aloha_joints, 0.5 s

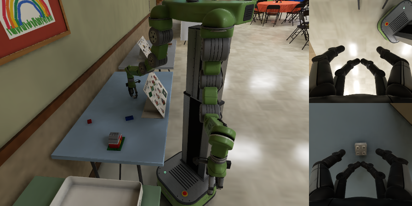R joints 90 16 28 31 154 89 -16, 86 -673 802, 0 0 -100, 16 99 0, 72, tips 18 -44 147, 18 45 147, -18 7 147, -18 -7 147. L joints 46 -9 33 92 110 160 107, 334 462 976, 0 0 -100, -72 -69 0, 76, tips 18 46 147, 18 -46 146, -18 -8 147, -18 8 147. Torso joints 839. Base. Camera 770 716 1680, -47 -70 -54, -81 58 -6
[0.810, -0.149, 0.579, 1.613, 1.920, 2.788, 1.874, 0.61, 0.018, 0.046, 0.147, 0.018, -0.046, 0.146, -0.018, -0.008, 0.147, -0.018, 0.008, 0.147, 1.563, 0.281, 0.481, 0.550, 2.689, 1.556, -0.288, 0.57, 0.018, -0.044, 0.147, 0.018, 0.045, 0.147, -0.018, 0.007, 0.147, -0.018, -0.007, 0.147, 0.839, 0.000, 0.000, 0.000]

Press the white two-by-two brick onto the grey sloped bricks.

[0.810, -0.148, 0.578, 1.613, 1.921, 2.787, 1.874, 0.61, 0.018, 0.046, 0.147, 0.018, -0.046, 0.147, -0.018, -0.008, 0.147, -0.018, 0.007, 0.147, 1.557, 0.351, 0.391, 0.502, 2.712, 1.478, -0.248, 0.43, 0.018, -0.034, 0.147, 0.018, 0.035, 0.147, -0.018, 0.004, 0.147, -0.018, -0.004, 0.146, 0.839, 0.000, 0.000, 0.000]
